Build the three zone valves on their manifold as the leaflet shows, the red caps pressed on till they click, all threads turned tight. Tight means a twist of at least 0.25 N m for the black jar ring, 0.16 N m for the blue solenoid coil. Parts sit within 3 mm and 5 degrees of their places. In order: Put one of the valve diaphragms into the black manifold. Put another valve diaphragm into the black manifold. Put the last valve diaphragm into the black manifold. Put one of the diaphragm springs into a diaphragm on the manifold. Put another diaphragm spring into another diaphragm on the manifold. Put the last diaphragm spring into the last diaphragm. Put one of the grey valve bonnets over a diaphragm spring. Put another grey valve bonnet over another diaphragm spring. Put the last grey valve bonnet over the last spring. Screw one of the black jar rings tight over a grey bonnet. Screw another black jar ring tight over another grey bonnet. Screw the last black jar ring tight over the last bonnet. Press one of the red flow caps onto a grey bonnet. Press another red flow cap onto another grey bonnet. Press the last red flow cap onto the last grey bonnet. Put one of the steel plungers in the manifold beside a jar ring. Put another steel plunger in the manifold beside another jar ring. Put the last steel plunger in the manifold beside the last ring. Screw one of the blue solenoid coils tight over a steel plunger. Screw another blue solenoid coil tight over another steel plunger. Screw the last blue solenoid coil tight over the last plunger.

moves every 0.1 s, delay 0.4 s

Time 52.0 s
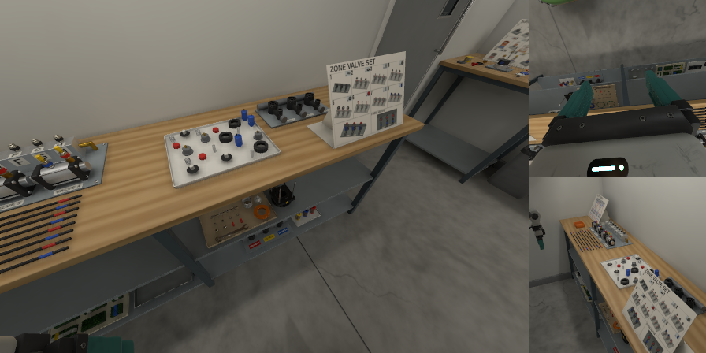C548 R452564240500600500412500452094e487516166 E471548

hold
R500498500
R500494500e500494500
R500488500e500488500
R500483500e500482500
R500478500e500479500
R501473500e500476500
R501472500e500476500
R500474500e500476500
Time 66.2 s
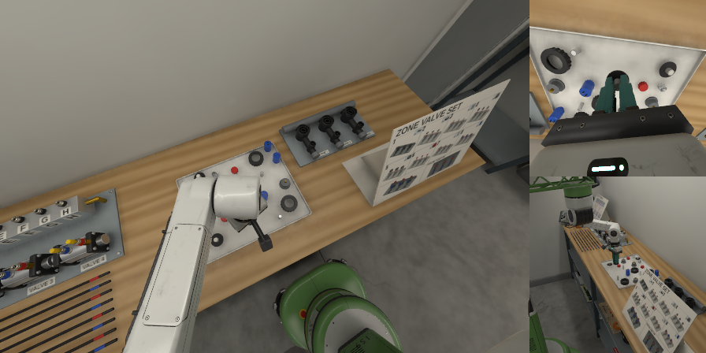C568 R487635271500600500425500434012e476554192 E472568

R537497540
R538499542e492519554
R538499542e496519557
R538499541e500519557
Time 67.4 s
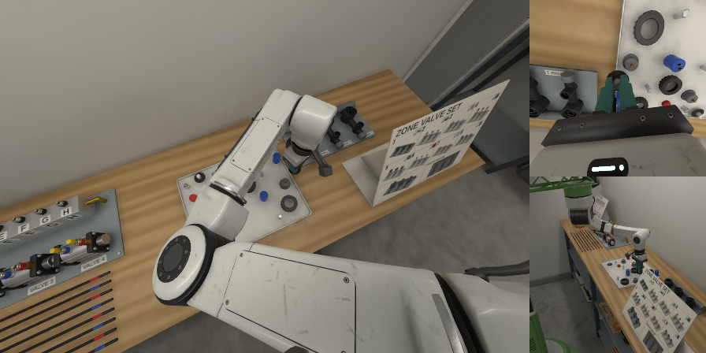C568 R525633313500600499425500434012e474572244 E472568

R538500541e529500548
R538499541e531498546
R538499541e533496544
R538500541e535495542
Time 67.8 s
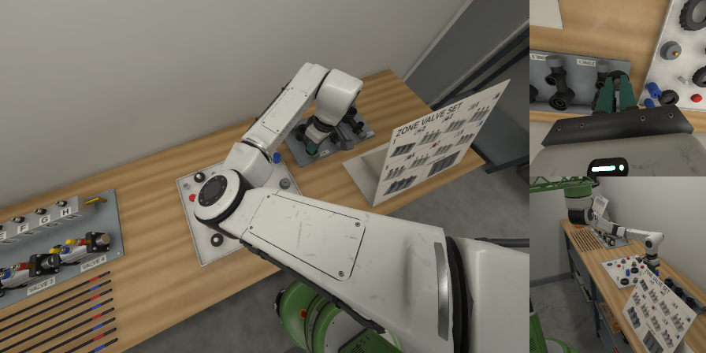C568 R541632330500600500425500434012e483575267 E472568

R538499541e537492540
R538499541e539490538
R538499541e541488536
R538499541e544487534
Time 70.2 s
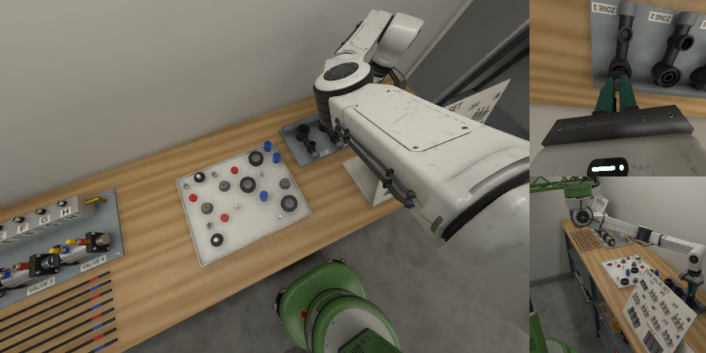C568 R587632379500600500425500434012e535564316 E472568

R500514500
R500510500
hold
hold
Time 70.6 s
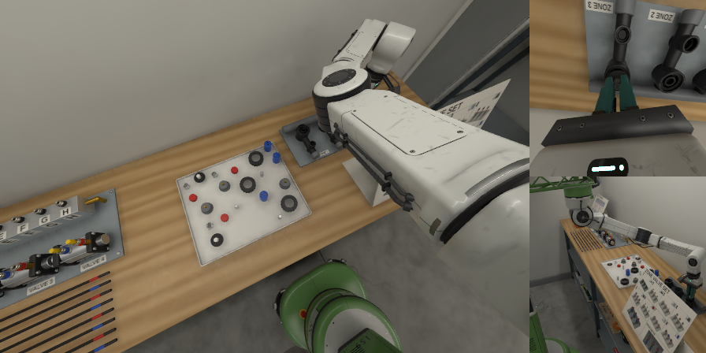C568 R586638378500600500425500434012e535566315 E472568

R500500500
hold
hold
R499500500500500500512
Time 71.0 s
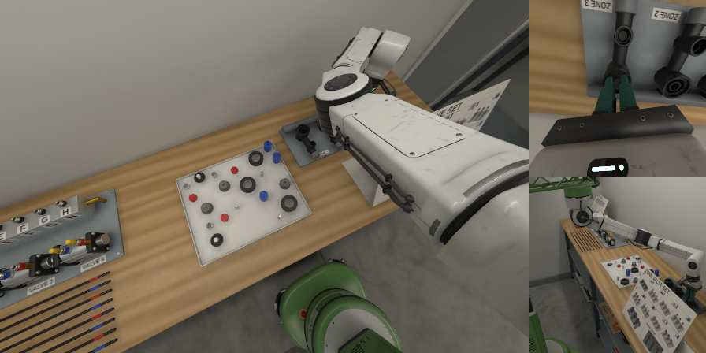C568 R586641378500600500425500434012e537568314 E472568

hold
hold
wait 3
R498492498500500500503
R492479496500501500500
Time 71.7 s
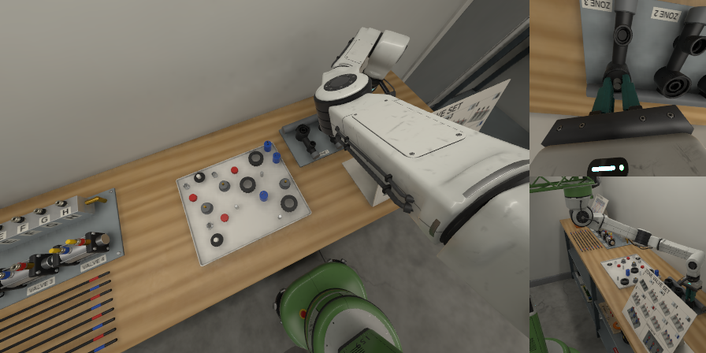C568 R586642378500600500425500434023e537568314 E472568

R478476490500503500500e470494494
R463485483500504500500e457500485
R452496477500505500500e452507477
R448500475499505500500e452509472
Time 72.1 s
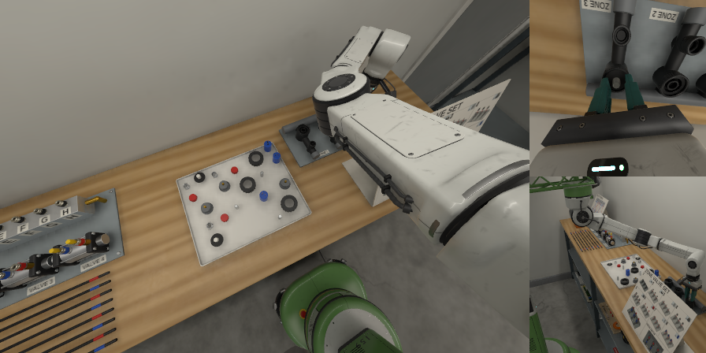C568 R585639378500600500425500434027e536568314 E472568

R448500475499505500500e456507471
R448500476499505500500e458505469
R448500476499505500500e461503468
R448500476499505500500e463502466
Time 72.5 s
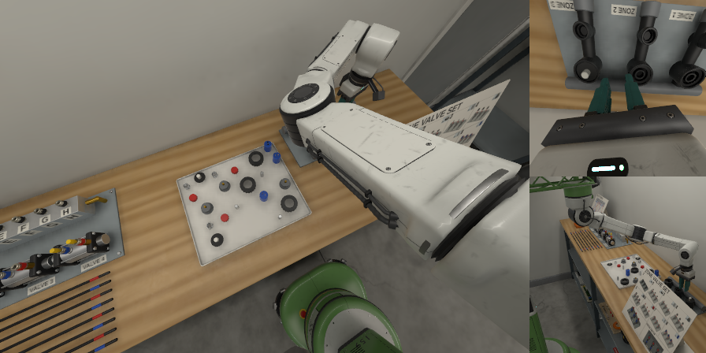C568 R569634371500600501421500439027e520568308 E472568

R448500476499505500500e466501465
R448500476500505500500e468499464
R449500476500505500500e471498464
R448500476499505501500e473497464
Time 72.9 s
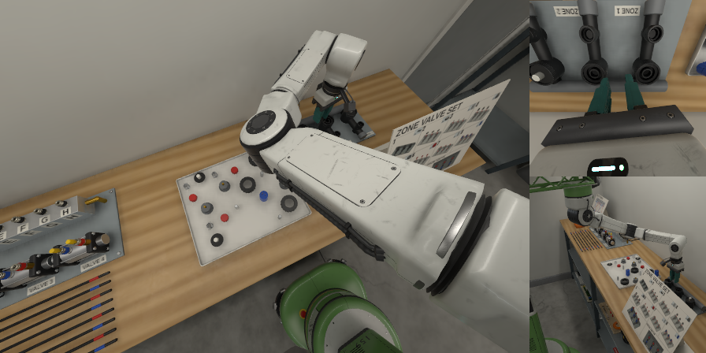C568 R547634361500600500417500444027e501570295 E472568

R448500476499505501500e476496465
R448499476499505500500e477494464
R449499476500505500500e480494464
R449500476500505500500e482494465
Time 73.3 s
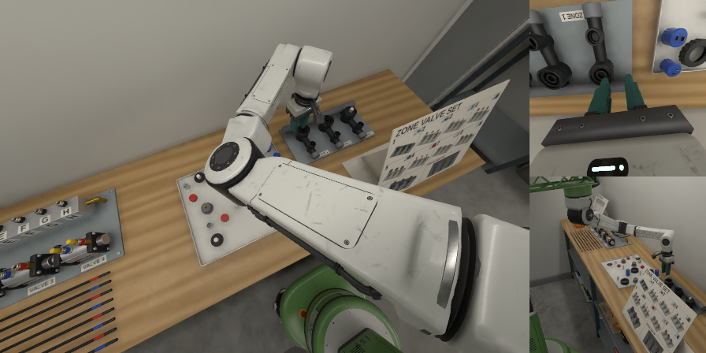C568 R526635351500600501413501451027e488570280 E472568

R448500476500505500500e485493467
R448499476499505500500e487492469
R448499476500505500500e489492471
R449500476500505500500e490492472
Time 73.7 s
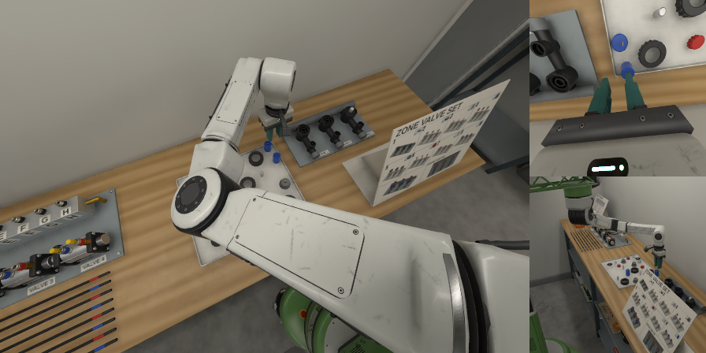C568 R504634341500600500409500457027e478568265 E472568

R448500476500505500500e491492474
R448501476500505501500e493493477
R448502476500505501500e494492480
R448503476500505500500
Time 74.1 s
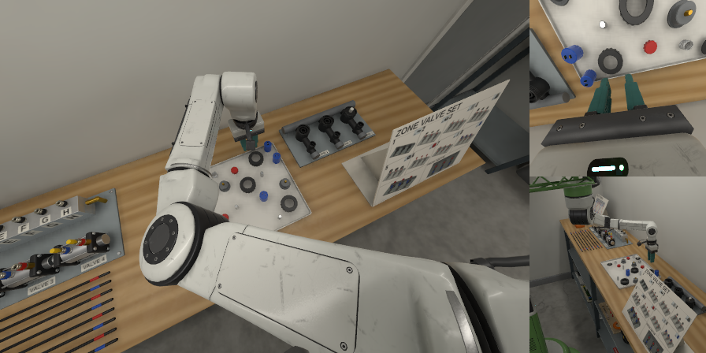C568 R482635331501600500407501464027e472566252 E472568

R449506477500505500500
R451511477500505500500
R457518480500504501500
R468526485
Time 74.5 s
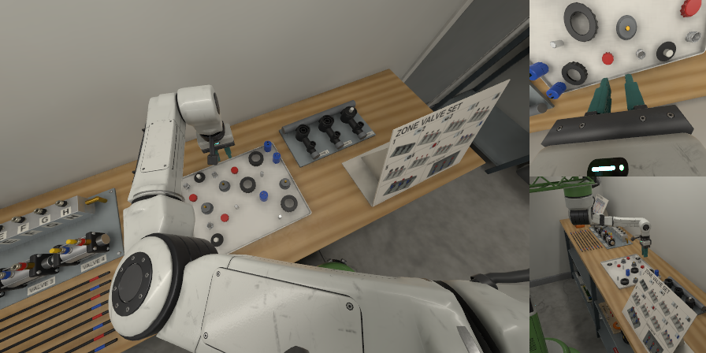C568 R460635322500600500404500472027e469562242 E472568

R481524491500501501500
R492513496
hold
hold
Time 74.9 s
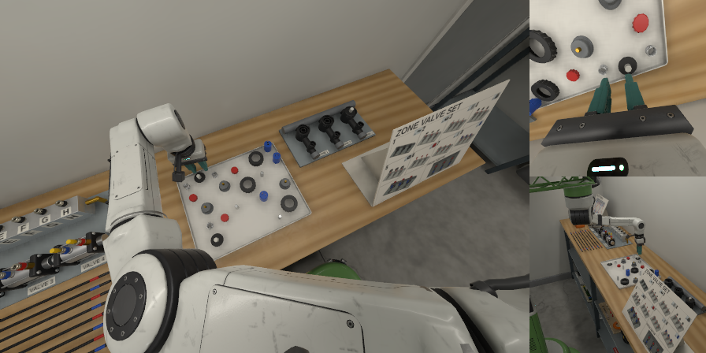C568 R441641313500600500403501478027e469562237 E472568

hold
hold
hold
R501499500
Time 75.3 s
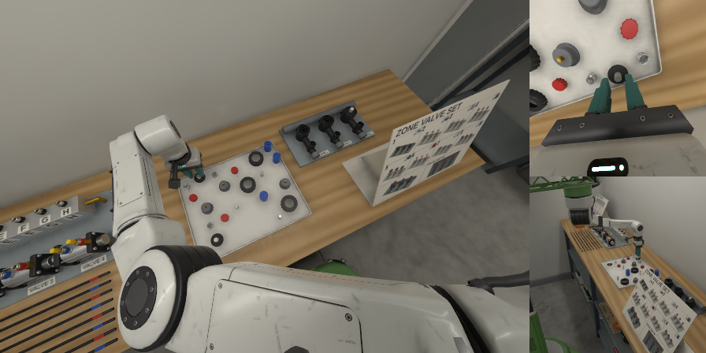C568 R438646311500600500402500478027e470565239 E472568

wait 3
R499507500
R498514499
R499515499e502504506
R500511500500501500500
R500506500
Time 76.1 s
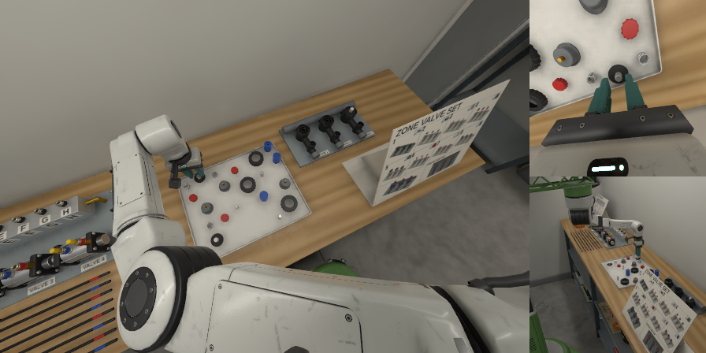C568 R438646311500600500402500478027e470565238 E472568

hold
hold
R501500500500500500472
hold
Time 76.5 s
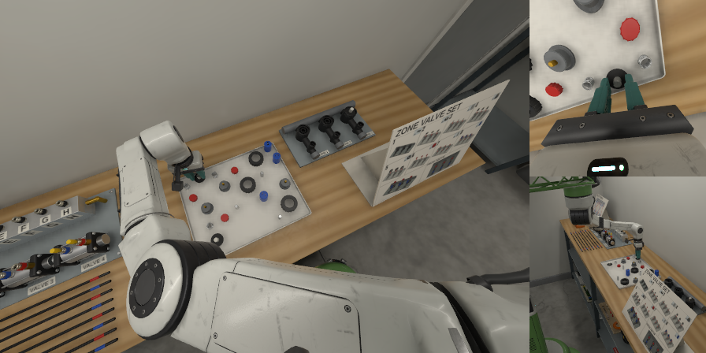C568 R437651311500600500402500478027e471567240 E472568

hold
hold
hold
hold
R500498499
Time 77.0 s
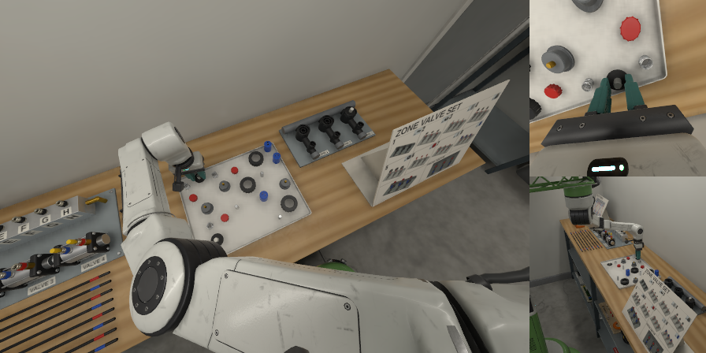C568 R437652311500600500402500479026e471567241 E472568

R500489499
R500479500
R500472500
R500472500
